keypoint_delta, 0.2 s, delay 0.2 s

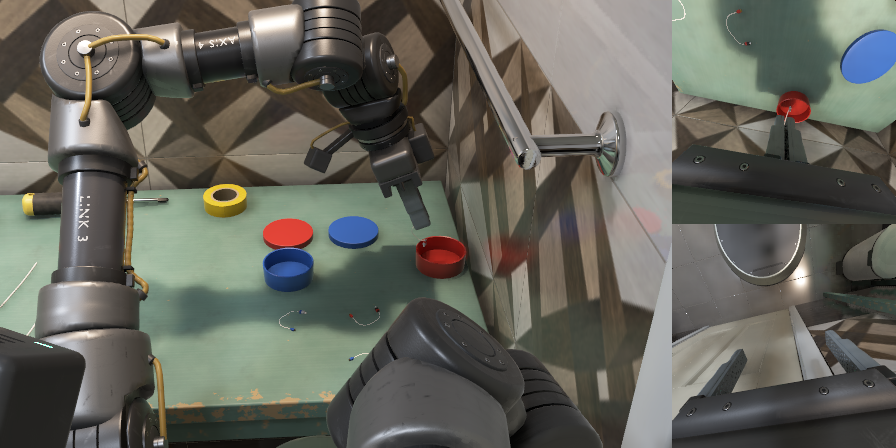R 103 583 355, 0 100 0, -6 0 100, 110. L 99 577 905, 37 93 1, -4 0 100, 2. Camera 666, 0 55 84, 100 1 0

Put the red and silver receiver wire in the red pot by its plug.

R499500500 L513505518512495506512496497
